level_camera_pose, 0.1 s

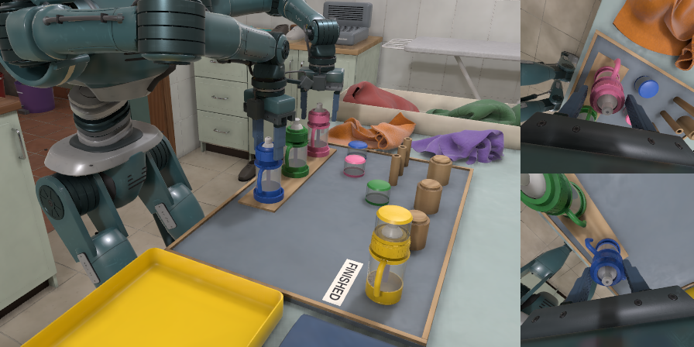R 16 363 871, -1 100 0, 62 0 -78, 54. L 152 369 1116, 0 100 0, 97 0 -24, 68. Base. Camera 1291, 0 43 90, 100 0 0
R504591468499600500562500422054 L538592529500600500597500476068 B500500500

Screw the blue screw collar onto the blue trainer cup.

R504591468499600500562500422045 L538592529500600500597500477068
